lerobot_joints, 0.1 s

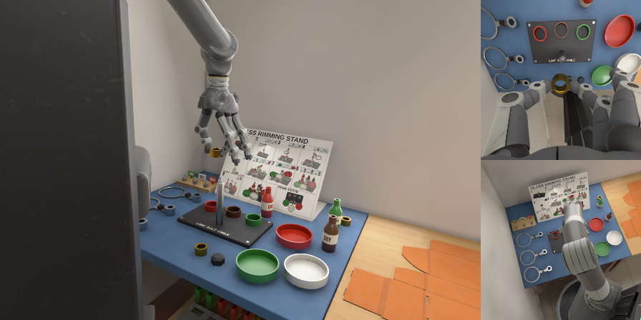R joints -4 20 -55 125 9 53 61, 355 -290 276, 0 0 -100, -78 -63 0, 29, tips 0 -28 176, 30 97 176, 0 24 178, -30 97 176. Torso joints 883. Base. Camera -484 -128 499, 92 -26 -29, -26 -96 5
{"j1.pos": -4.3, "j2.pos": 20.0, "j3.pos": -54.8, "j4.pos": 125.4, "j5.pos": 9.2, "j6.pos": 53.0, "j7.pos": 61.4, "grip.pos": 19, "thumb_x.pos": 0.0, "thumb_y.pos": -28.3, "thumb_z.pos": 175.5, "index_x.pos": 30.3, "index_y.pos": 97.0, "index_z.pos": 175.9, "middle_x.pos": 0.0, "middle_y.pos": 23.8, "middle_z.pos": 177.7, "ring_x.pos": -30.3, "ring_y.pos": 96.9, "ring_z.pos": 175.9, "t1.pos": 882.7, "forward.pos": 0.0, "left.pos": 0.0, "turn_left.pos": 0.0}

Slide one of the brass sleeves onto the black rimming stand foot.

{"j1.pos": -3.1, "j2.pos": 25.4, "j3.pos": -55.7, "j4.pos": 122.9, "j5.pos": 15.2, "j6.pos": 54.1, "j7.pos": 70.4, "grip.pos": 9, "thumb_x.pos": 0.0, "thumb_y.pos": -19.4, "thumb_z.pos": 172.7, "index_x.pos": 30.3, "index_y.pos": 96.6, "index_z.pos": 176.1, "middle_x.pos": 0.0, "middle_y.pos": 11.4, "middle_z.pos": 173.7, "ring_x.pos": -30.3, "ring_y.pos": 96.6, "ring_z.pos": 176.1, "t1.pos": 882.7, "forward.pos": 0.1, "left.pos": 0.0, "turn_left.pos": 0.0}
